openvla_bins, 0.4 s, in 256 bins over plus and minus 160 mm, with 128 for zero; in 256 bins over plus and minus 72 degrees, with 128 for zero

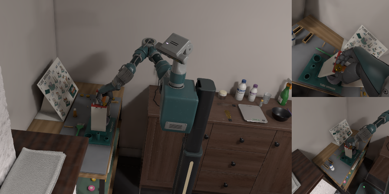R -237 36 1686, -11 84 53, -98 -16 6, 21, tips 13 29 124, 26 64 125, 7 67 125, -10 43 56, -22 42 51. Base. Camera 1194, 10 -85 -52

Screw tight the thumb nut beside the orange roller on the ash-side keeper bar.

128 128 128 128 128 128 97 129 121 128 127 133 128 127 131 128 128 126 133 128 127 131 128 128 128
